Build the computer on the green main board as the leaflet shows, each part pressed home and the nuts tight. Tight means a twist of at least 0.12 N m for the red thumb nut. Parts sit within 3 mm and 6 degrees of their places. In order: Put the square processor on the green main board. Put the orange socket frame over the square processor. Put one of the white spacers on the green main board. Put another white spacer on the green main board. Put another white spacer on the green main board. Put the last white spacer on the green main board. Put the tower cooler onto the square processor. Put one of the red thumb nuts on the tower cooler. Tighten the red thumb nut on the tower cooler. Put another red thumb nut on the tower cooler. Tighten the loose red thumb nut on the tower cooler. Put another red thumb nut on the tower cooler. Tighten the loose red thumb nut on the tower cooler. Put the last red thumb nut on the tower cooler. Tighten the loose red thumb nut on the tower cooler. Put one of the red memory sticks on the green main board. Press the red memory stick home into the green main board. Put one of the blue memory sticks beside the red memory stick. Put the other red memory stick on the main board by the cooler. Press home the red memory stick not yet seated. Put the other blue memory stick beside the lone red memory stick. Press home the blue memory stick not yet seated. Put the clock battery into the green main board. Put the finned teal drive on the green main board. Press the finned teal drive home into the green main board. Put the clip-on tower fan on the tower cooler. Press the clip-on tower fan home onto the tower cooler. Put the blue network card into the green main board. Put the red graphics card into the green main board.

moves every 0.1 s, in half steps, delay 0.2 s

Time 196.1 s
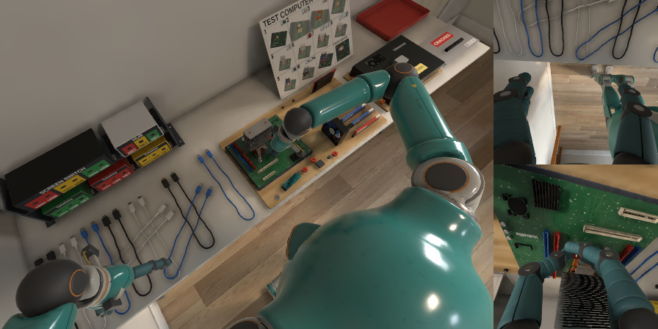C565 R516689346480596519435502424000t500487644i512493640m488513647e597630363 L432648242500600499582500558126t500575645i512426647m488426647e449569172

R499498502500496500500t500498499i500504500m500504499
R501498503500472500500t500499499
R502500504500446500500m500502500
R504502505500434500500
R504502505500434500500
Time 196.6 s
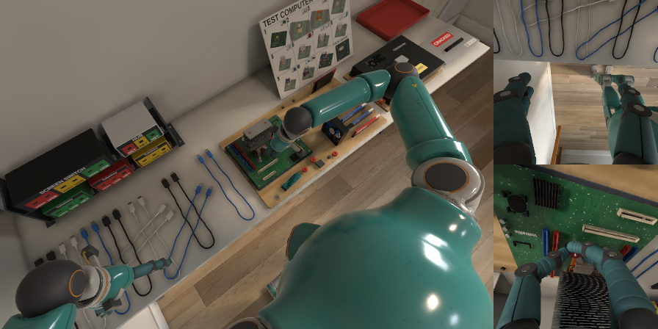C565 R516689346478596516446502416007t500483644i512497640m488517647e600628363 L432648242500600499582500558126t500575645i512426647m488426647e449569172

R502500504500436500500
R500500504500440500500
R501500503500462500500
hold
R500500500500498500500
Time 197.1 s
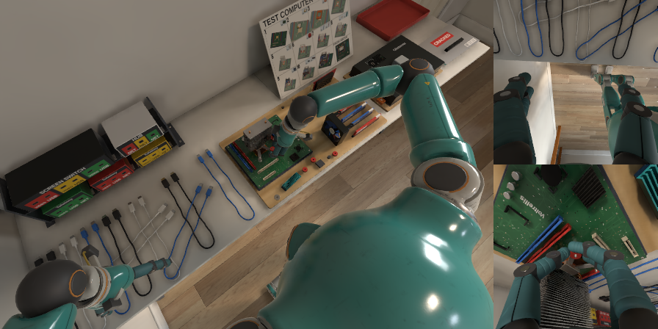C565 R516689347473596501500501400008t500483643i512498640m488518647e605626362 L432648242500600499582500558126t500575645i512426647m488426647e449569172

hold
Rt500500502i500508507m500495500
Rt500501502i500507507m500494500
Ri500505505m500494499
Rt500504500m500493499
Rt500505498i500496498m500494498
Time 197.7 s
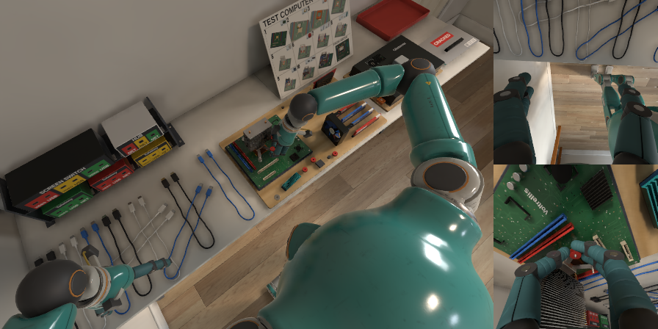C565 R516689347473596500503501400009t500483645i512504646m488514647e605626362 L432648242500600499582500558126t500575645i512426647m488426647e449569172

Rt500519491i500486493m500485493
R500500500500502500500t500530483i500478487m500475487
Rt500532480i500479487m500472485
R501498498500504500500m500470484
R500498496500516500500
R502498494500530500500t500529482
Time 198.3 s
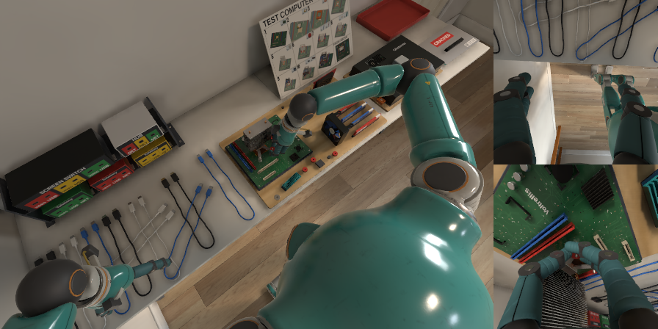C565 R516689347473596501502501400000t500488644i512492640m488513647e605626362 L432648242500600499582500558126t500575645i512426647m488426647e449569172

R503498492500538500500i500488492
R503498492500540500500
R503498492500540500500e485498502
R504498490498540499500
R502498489498538499500
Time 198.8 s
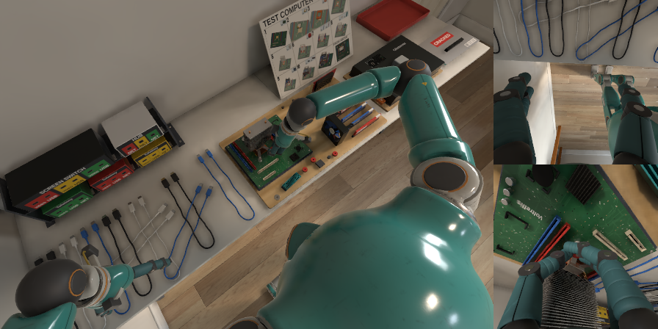C565 R516689347474596509473502404000t500488643i512491640m488512647e602627362 L432648242500600499582500558126t500575645i512426647m488426647e449569172

R501498491500536500500
R501498491500528500500
R501498491500520500500
R501498491500516500500
R501498491500514500500
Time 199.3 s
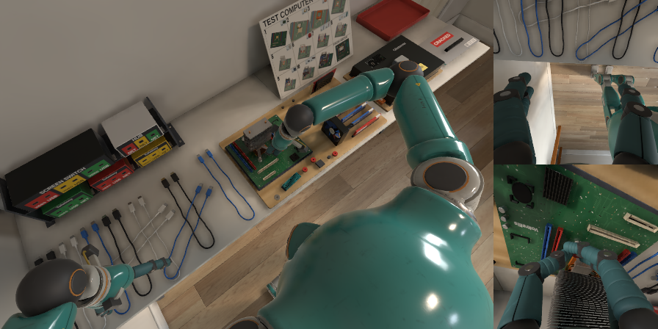C565 R516689347478596516445502416000t500488644i512491640m488512647e598629363 L432648242500600499582500558126t500575645i512426647m488426647e449569172

R501498491498512499500
R500498493498512499500
R500498493
hold
R500500500
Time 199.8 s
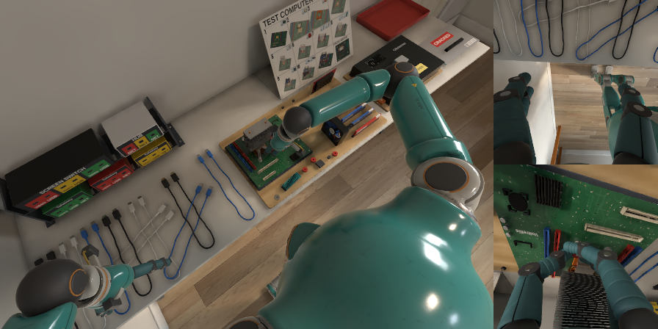C565 R516689347481596519436502423000t500488644i512491640m488512647e597629363 L432648242500600499582500558126t500575645i512426647m488426647e449569172

hold
hold
Rt500529483i500488492m500470483
hold
Rt500524487i500490494m500475487
Rt500510496i500496498m500490496
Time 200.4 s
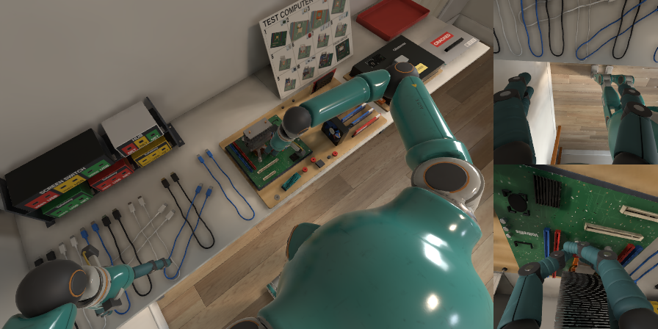C565 R516689347481596518436502423000t500487644i512491641m488513647e597629363 L432648242500600499582500558126t500575645i512426647m488426647e449569172

Rt500499500i500501500m500501500
Rt500498500i500502500m500502500
R501498498500502500500t500497500i500503500m500503500
Rt500497499i500504500m500503499
Rt500495500i500518503m500505499
R499494502t500496501i500521505m500504500
R500486500t500498501i500522505m500502500
R500476496500498500500t500499501i500519505
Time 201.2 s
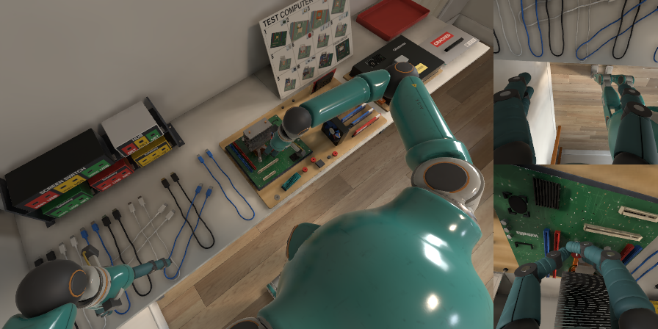C565 R516689347481596518435502424011t500482644i512500641m488518646e597629363 L432648242500600499582500558126t500575645i512426647m488426647e449569172

R505470492i500511503
R517468477i500503501
R528470463t500502500i500497500m500497500
R540472471497504498500t500506498i500494498m500495498
R552476488490508494500t500502500i500497500m500498500
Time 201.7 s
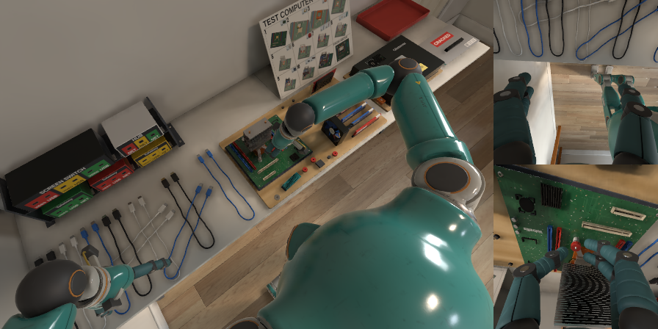C565 R518682343481596518436502423023t500480645i512521647m488519647e598625363 L432648242500600499582500558126t500575645i512426647m488426647e449569172

R576486496483512489500t500507498i500494498m500494498
R598500496478516486500t500516493i500487495m500487495
R609506493476518485500t500501500i500498500m500499500
R606506494475516487500t500494503i500504502m500505502
R573514497483510489500
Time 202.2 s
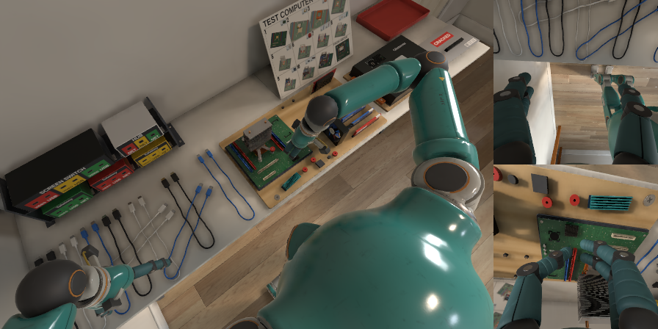C565 R538678340490599507428498430000t500492641i512510643m488509643e617618359 L432648242501600499582500558126t500575645i512426647m488426647e449569172

R532522499492506495500m500504502
R507518500
hold
hold
hold
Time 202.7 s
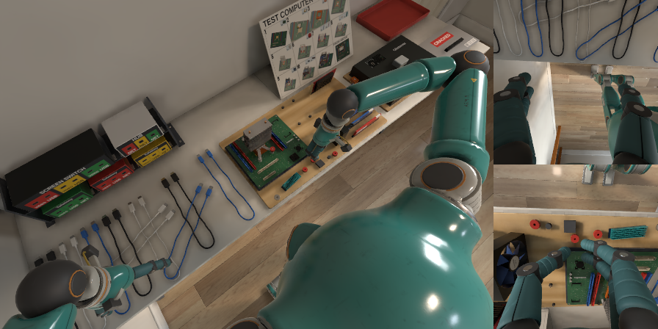C565 R551682339496600497423495436015t500483645i512516646m488516647e627616356 L432648242500600499582500558126t500575645i512426647m488426647e449569172

R500500500
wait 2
R500524500498500499500
R499548502497498498500
R499560502
R500554500
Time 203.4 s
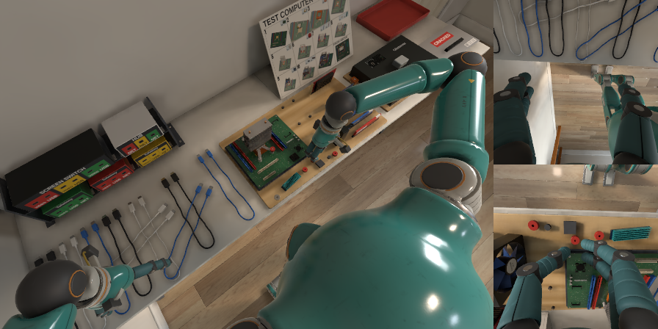C565 R551687339497600496424495436016t500483646i512516646m488516647e626619356 L432648242500600499582500558126t500575645i512426647m488426647e449569172

R500538500
R500518500
R500506500
hold
Rt500504500i500496500m500495500
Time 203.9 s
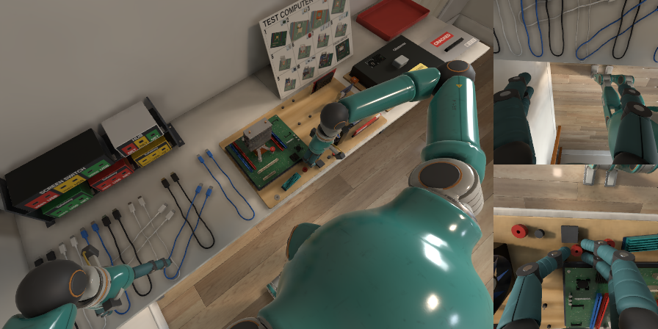C565 R551695339497600496424495435016t500483645i512516646m488516647e625624356 L432648242500600499582500558126t500575645i512426647m488426647e449569172

Rt500505500
Rt500505500i500495500m500495500
Rt500506500i500495500m500494500
Rt500501499i500495500m500499499
Rt500504498i500499499m500497498
Rt500506497i500498498m500496498
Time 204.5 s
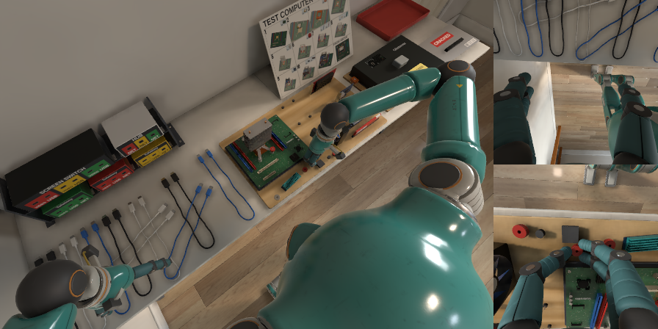C565 R551695339497600496424495435009t500486647i512512647m488511648e625624356 L432648242500600499582500558126t500575645i512426647m488426647e449569172

hold
hold
Ri500497499
hold
R500496500e497490501
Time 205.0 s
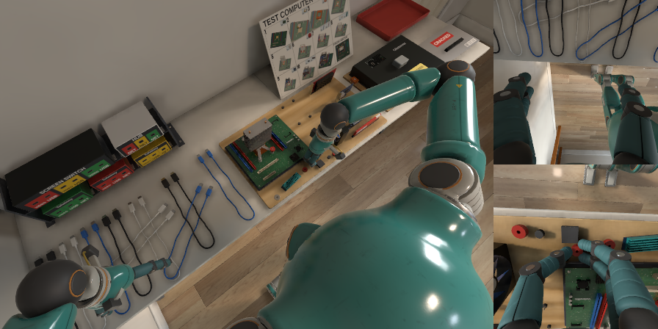C565 R551695339497600496424495435008t500487645i512512646m488511647e625624356 L432648242500600499582500558126t500575645i512426647m488426647e449569172

R500492500
R502484501501500498500
R497480501
R479470499
R457466494
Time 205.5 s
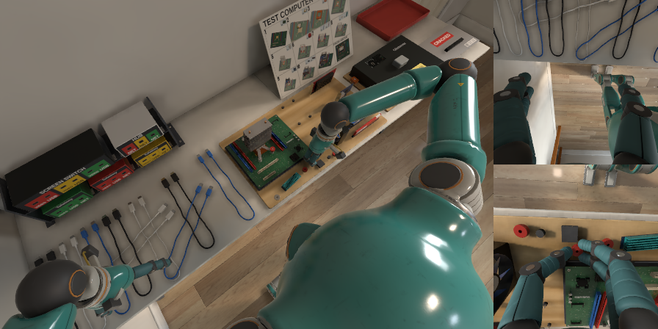C565 R551693339498600496424496435008t500487645i512512646m488511647e625622357 L432648242500600499582500558126t500575645i512426647m488426647e449569172

R428468490502498501500
R407474486502498504500
R398474485
R396474484503500502500
R398476482503500502500
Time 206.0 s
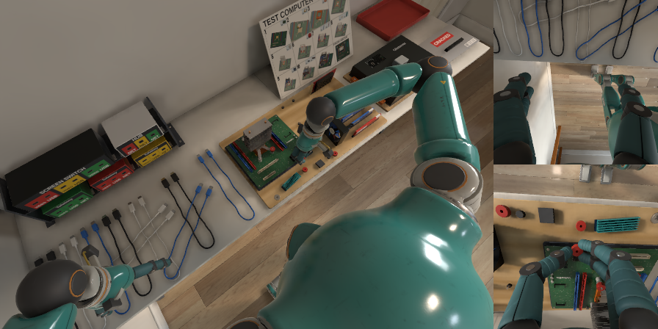C565 R534685336496600497425495434008t500487645i512512646m488511647e604626362 L432648242500600499582500558126t500575645i512426647m488426647e449569172

R399480488503498502500
R412494508e422498496
R428508528501500503500
R454514532
R478512524
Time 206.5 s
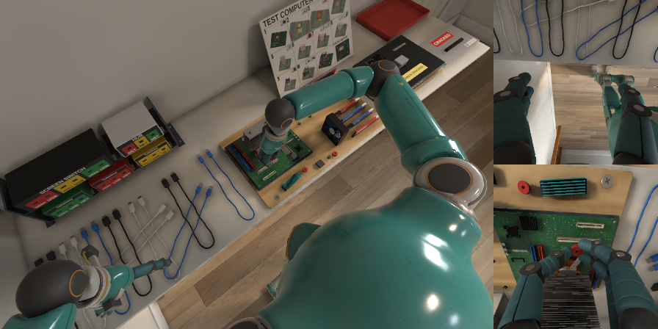C565 R508681335495600499425496434008t500487645i512512646m488511647e580627362 L432648242500600499582500558126t500575645i512426647m488426647e449569172

R492506512
R500502504502500501500
hold
hold
hold
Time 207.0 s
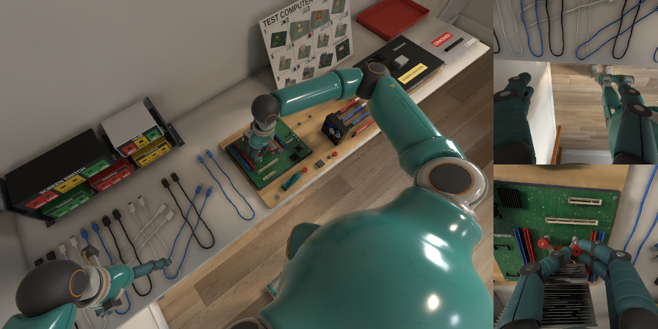C565 R503683339494600499425495434008t500487645i512512646m488511647e578628362 L432648242500600499582500558126t500575645i512426647m488426647e449569172

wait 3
R501504498497500501500
hold
R500504500
R500506500
R500510500
